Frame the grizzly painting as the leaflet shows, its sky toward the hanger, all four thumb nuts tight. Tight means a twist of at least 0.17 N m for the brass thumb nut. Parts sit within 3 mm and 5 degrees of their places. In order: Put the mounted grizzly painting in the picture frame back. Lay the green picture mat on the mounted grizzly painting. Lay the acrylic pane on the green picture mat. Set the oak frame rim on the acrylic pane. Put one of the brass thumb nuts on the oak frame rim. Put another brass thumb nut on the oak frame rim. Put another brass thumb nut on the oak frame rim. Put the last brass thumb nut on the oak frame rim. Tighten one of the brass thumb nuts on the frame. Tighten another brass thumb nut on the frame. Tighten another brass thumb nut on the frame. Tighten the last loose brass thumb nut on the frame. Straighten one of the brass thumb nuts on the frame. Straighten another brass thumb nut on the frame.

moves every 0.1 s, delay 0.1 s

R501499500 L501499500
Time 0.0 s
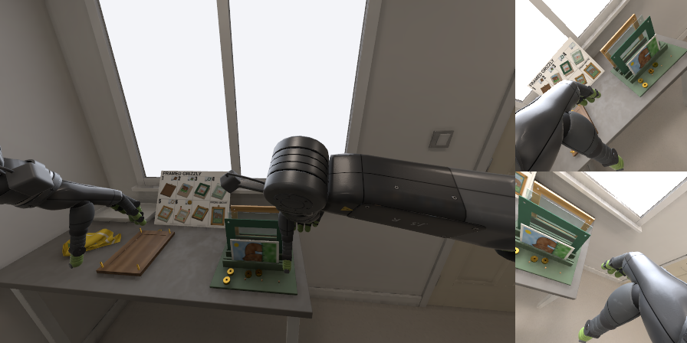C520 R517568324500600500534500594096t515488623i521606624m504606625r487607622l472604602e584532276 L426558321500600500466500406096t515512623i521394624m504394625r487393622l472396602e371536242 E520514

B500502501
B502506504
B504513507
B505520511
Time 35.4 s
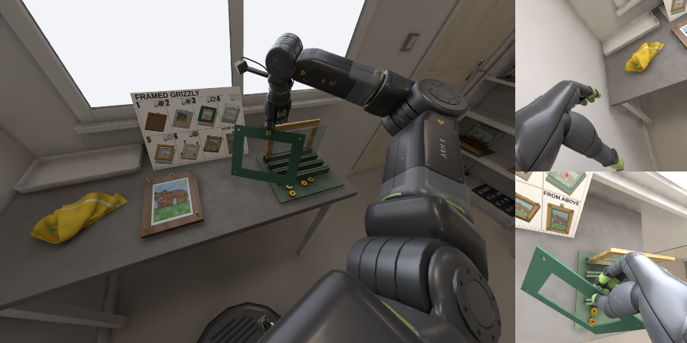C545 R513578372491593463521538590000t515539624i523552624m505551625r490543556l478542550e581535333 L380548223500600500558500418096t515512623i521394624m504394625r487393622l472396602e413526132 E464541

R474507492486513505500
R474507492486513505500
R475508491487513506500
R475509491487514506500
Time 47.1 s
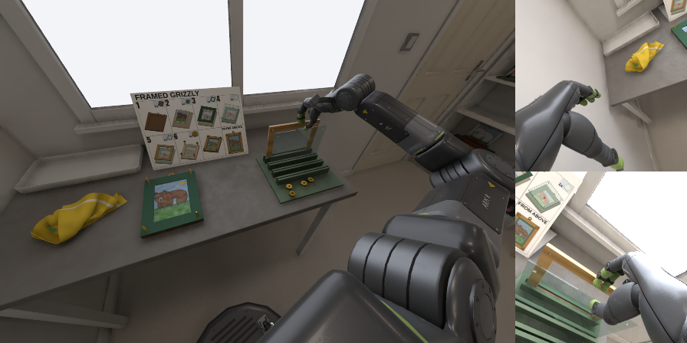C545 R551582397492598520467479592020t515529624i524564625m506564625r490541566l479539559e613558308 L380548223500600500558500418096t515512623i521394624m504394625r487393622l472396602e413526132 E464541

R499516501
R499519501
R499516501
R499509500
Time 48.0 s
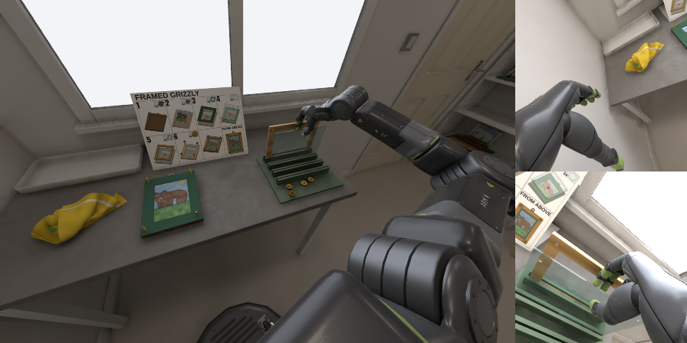C545 R551589397493598519467480592019t515530624i524563625m506563625r490541566l479539559e613559307 L380548223500600500558500418096t515512623i521394624m504394625r487393622l472396602e413526132 E464541

Rt500504500i500495500m500495500
Rt500503500i500495500m500495500
Rt500503500i500495500m500495500
Rt500503500i500495500m500495500
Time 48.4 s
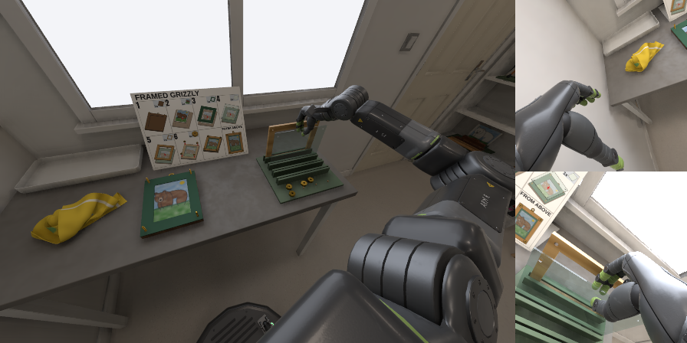C545 R551589397493598519467480592007t515535624i524557625m506556625r490541566l479539559e613559307 L380548223500600500558500418096t515512623i521394624m504394625r487393622l472396602e412526132 E464541

Rt500503500i500495500m500495500
Rt500504500i500495500m500496500
hold
Rt501507498i499497499m500496498
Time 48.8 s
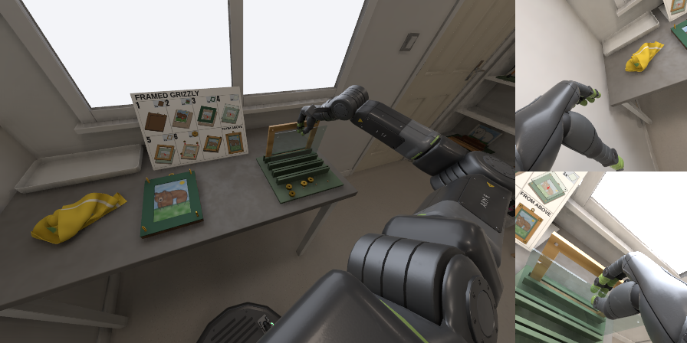C545 R551589397493598519467479592001t515537625i524552626m506552626r490541566l479539559e613559307 L380548223500600500558500418096t515512623i521394624m504394625r487393622l472396602e412526132 E464541

Rt502520491i497491495m499490494r500500498l500501498
Rt504532484i496485492m498484490r500500497l501500497
Rt505534482i496483491m498483489r500500497l501500497
Rm498482489r500500497l501501498
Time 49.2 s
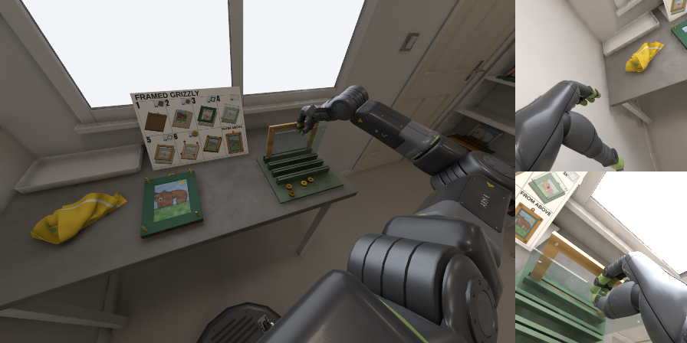C545 R551589397493598519467480592000t515539623i525551625m507551625r490541563l479539557e613559307 L380548223500600500558500418096t515512623i521394624m504394625r487393622l472396602e412526132 E464541

Ri494483492r500500497l501500498
Rr500500497l500500498
Rr500500497l500500498
hold
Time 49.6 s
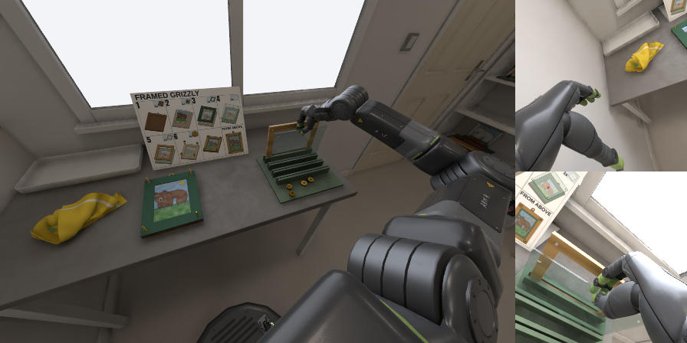C545 R551589397493598519467480592000t515539623i525551625m506551625r490540559l479540554e613559307 L380548223500600500558500418096t515512623i521394624m504394625r487393622l472396602e412526132 E464541

Rr500501497l500501498
R499499501
R499498501
Rr499501499l500501499
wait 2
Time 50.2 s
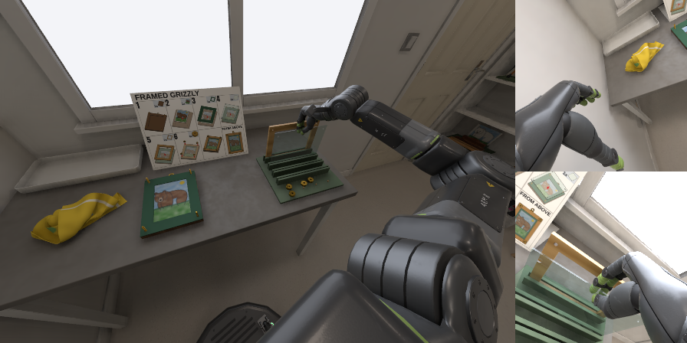C545 R551589397493598519467480592000t515539623i525551625m506551625r490542556l478541551e613559307 L380548223500600500558500418096t515512623i521394624m504394625r487393622l472396602e412526132 E464541

R499488501
R498477500
R494470498499501499500
R487471495496503498500
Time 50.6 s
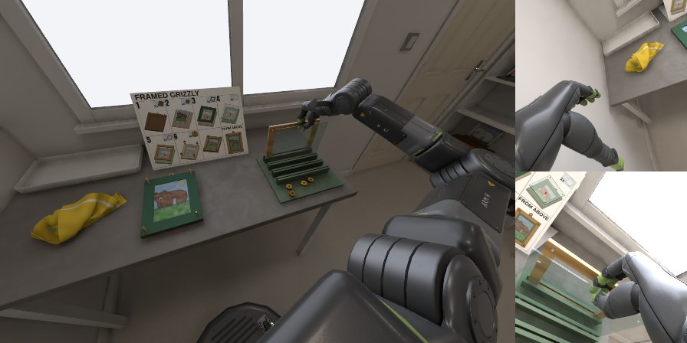C545 R550582397493598519467480592000t515539623i525551625m506551625r490542556l478541551e612557308 L380548223500600500558500418096t515512623i521394624m504394625r487393622l472396602e412526132 E464540

R475476490492507497500
R464484486488511496500
R460492484486513496500
R460496485485514497500e468463526
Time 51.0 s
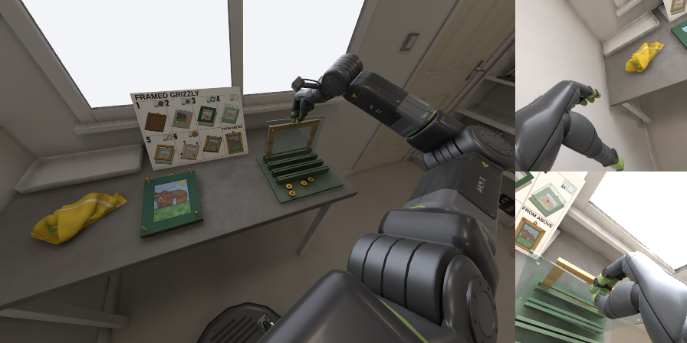C545 R538575391499600505479495598000t515539623i525550625m506551625r490542556l478541551e604547318 L380548223500600500558500418096t515512623i521394624m504394625r487393622l472396602e412526132 E464541

R464498486484514497500
R467499487484514498500
R468502487484513499500
R470503488485513500500
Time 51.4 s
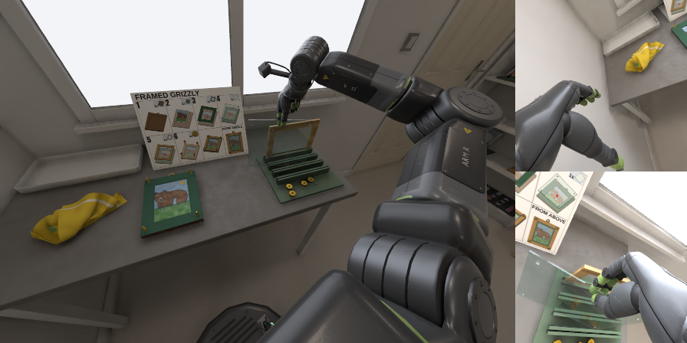C545 R525576385500599483499517599000t515539624i525550625m506551625r490542556l478541551e591534327 L380548223500600500558500418096t515512623i521394624m504394625r487393622l472396602e413526132 E464541

R471504488485513500500
R472504488484514501500
R473504489484514502500
R474505489484514503500
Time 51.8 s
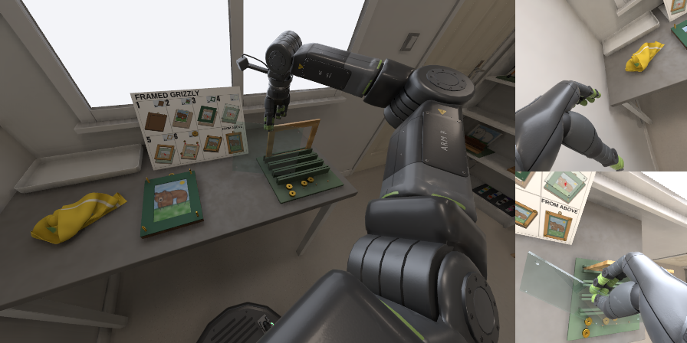C545 R513577379493593463517538591000t515539624i525550625m506551625r490542556l478541551e579529332 L380548223500600500558500418096t515512623i521394624m504394625r487393622l472396602e413526132 E464541

R475507489485513504500
R475507489485513505500
R476507489485513505500e481499506
R477508489486514505500
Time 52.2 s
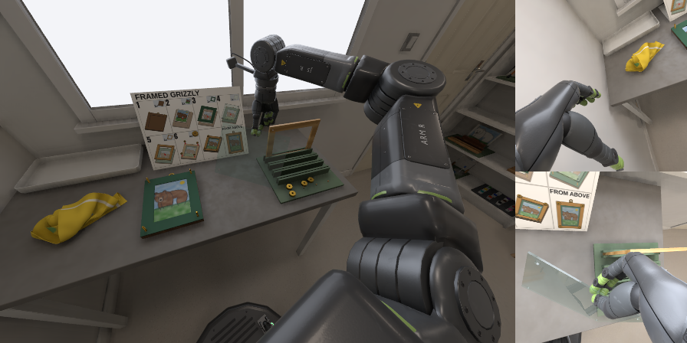C545 R502580374479582446530557576000t515539624i525550625m506551625r490542556l478541551e570529336 L380548223500600500558500418096t515512623i521394624m504394625r487393622l472396602e413526132 E464541

R477509489486514506500t506534481i494483491r500501499
R477509488486514507500
R477510488486514508500
R478510488487513509500m498484490
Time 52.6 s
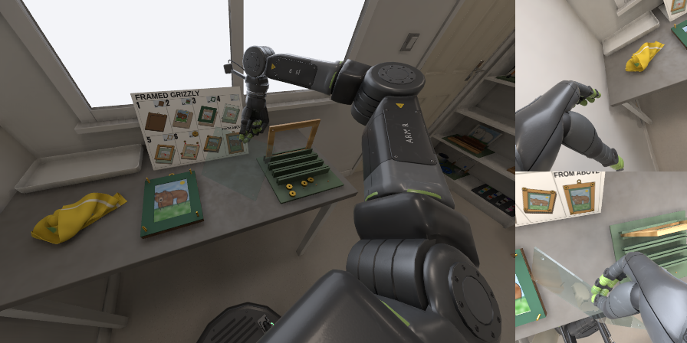C545 R492584369461568438537573557000t516539624i521551625m506550624r490543556l478541551e566532338 L380548223500600500558500418096t515512623i521394624m504394625r487393622l472396602e413526132 E464541

R478511488487513510500
R478511488488513510500t505534481m498486491
R477513487488514511500
R476513486489514511500
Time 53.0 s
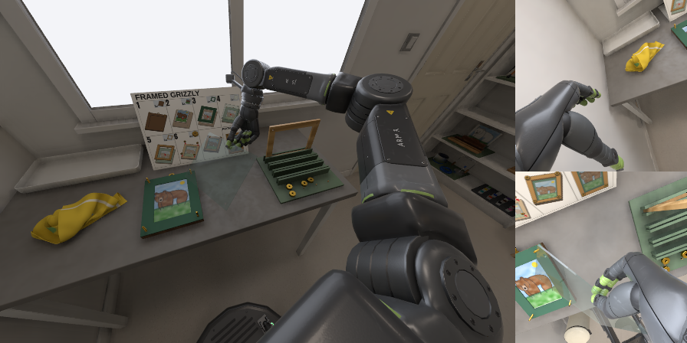C545 R481588364441550437535586537000t516539624i521551625m507550624r490543556l478541551e566538339 L380548223500600500558500418096t515512623i521394624m504394625r487393622l472396602e413526132 E464541

R476515486489514512500
R476515486490514512500e506514501
R475518485490514513500e505514501
R474519484491514513500t503534481
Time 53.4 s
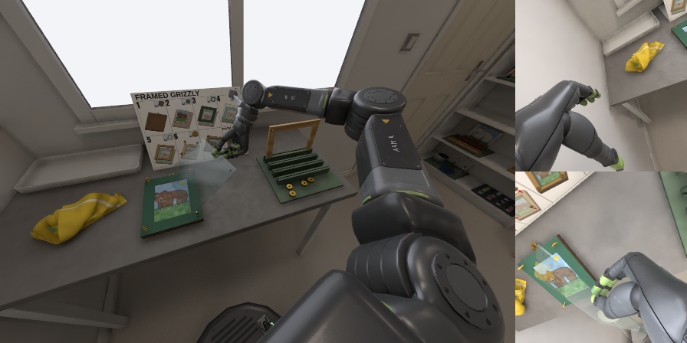C545 R470594359423531445525595518000t516539624i521551625m507550624r490543556l478541551e568544339 L380548223500600500558500418096t515512623i521394624m504394625r487393622l472396602e413526132 E464541

R473523484491514514500
R473525484492513514500
R473528484493513513500
R474528485495511512500
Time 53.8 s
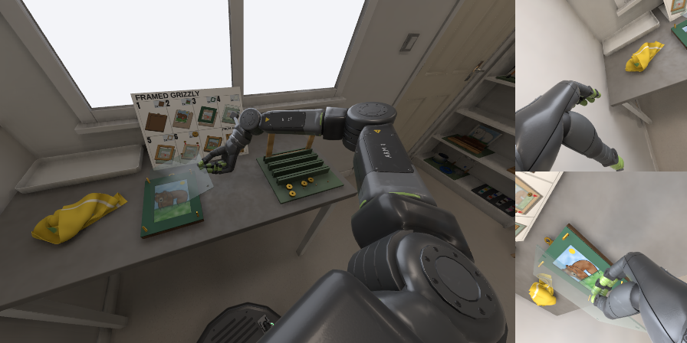C545 R458604353410510458509600504000t515539624i521551625m507550624r490543556l478541551e569553340 L380548223500600500558500418096t515512623i521394624m504394625r487393622l472396602e413527132 E464541

R480525488497507509500i498483491
R486520492
R493511496500501502500
hold
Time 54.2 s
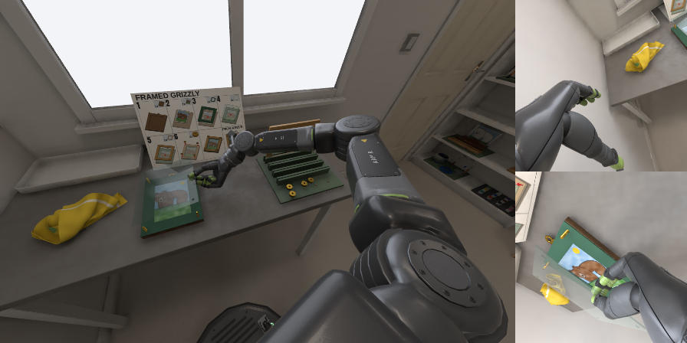C545 R452612350407501464501600500000t515538624i521551625m507550624r490543556l478541551e566559341 L380549223500600500558500418096t515512623i521394624m504394625r487393622l472396602e413527132 E464541

hold
R501498499500500500500t503535481i498484492
hold
R500499500
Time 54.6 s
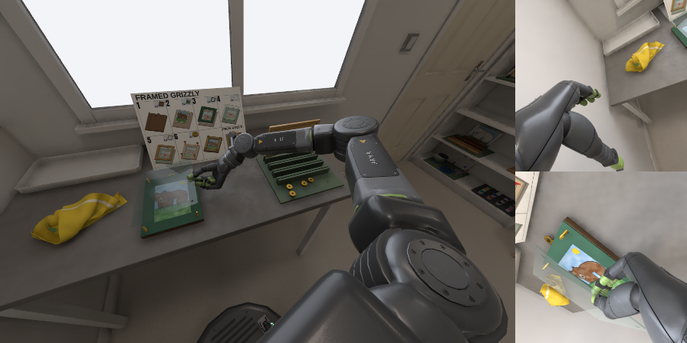C545 R452612350407501464501600501000t515539624i521551625m507550624r490543556l478541551e566559341 L380548223500600500558500418096t515512623i521394624m504394625r487393622l472396602e413527132 E464541

hold
R500504500501500501500
R499511500504500502500
R499516500505500502500
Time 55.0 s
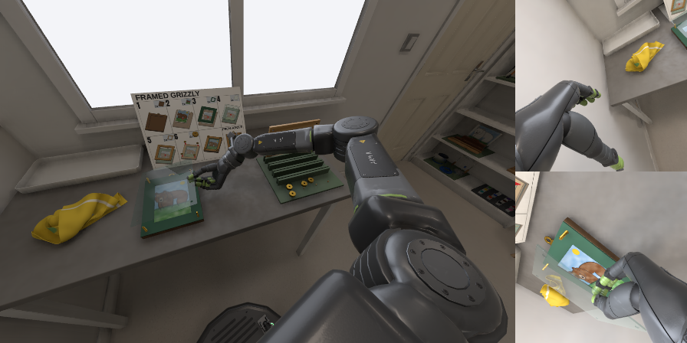C545 R451614350407502464500600503000t515539624i521551625m507550624r490543556l478541551e566560341 L380549223500600500558500418096t515512623i521394624m504394625r487393622l472396602e413527132 E464541

R499515500503500502500
R500513500
R500512500
R500509501
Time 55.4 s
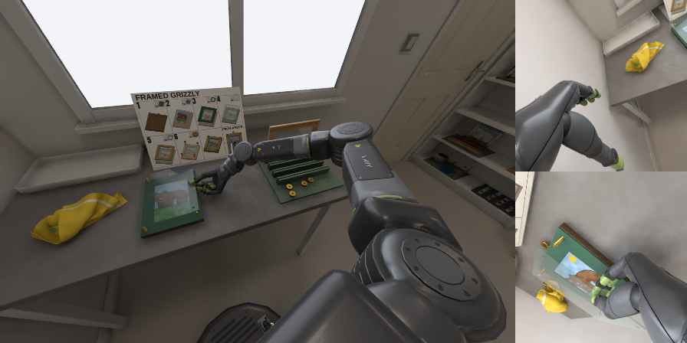C545 R451620350407501464499600506000t515539624i521551625m507550624r490543556l478541551e565564340 L380548223500600500558500418096t515512623i521394624m504394625r487393622l472396602e413527132 E464541

hold
R500500500
hold
hold
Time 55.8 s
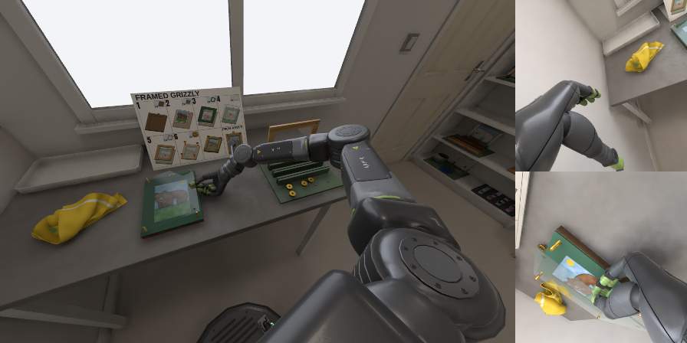C545 R451621350407501464499600506000t515539624i521551625m507550624r490543556l478541551e564565340 L380548223500600500558500418096t515512623i521394624m504394625r487393622l472396602e413527132 E464541

hold
hold
R501499500
R502499499t502535481i499484493m497484491
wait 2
Ri499482491
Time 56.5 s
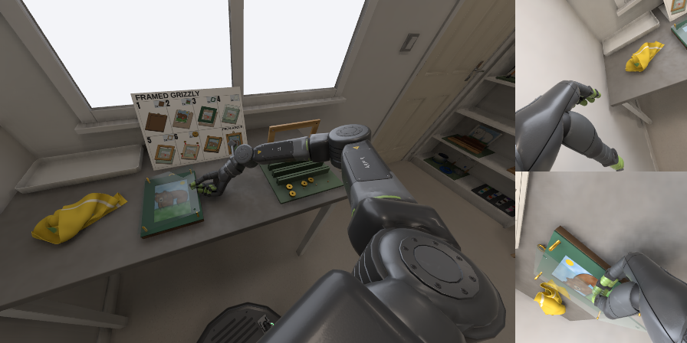C545 R451621350407501464499600506000t514539624i519551625m507550625r490543556l478541551e565565340 L380549223500600500558500418096t515512623i521394624m504394625r487393622l472396602e413527132 E464541

hold
R500499500500500500500i499484492
R500499500501500498500i497490496
R500499500502500495500e494484503
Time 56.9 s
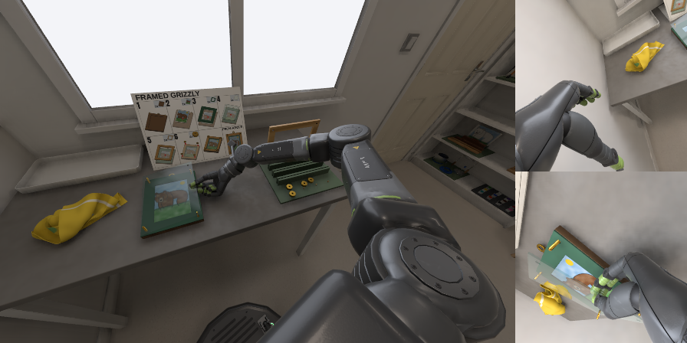C545 R451621349407503464500600506000t514539624i522551625m507551625r490543556l478541551e564564341 L380548223500600500558500418096t515512623i521394624m504394625r487393622l472396602e413527132 E464541

R500499500503500493500i498486494m498483490
R501499501503500492500i497487494
R501500500503500492500
R501500500503500492500i496490495m499485491
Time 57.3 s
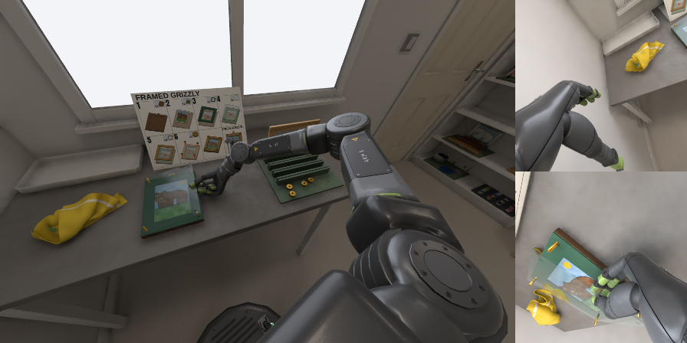C545 R452622349407514465511599510000t514539624i525551625m505550625r490543556l478541551e561557342 L380549223500600500558500418096t515512623i521394624m504394625r487393622l472396602e413527132 E464541

R501500500503500492500
R500500500503500492500
R500500501503500492500i496486494m498483490
R501500501503500492500
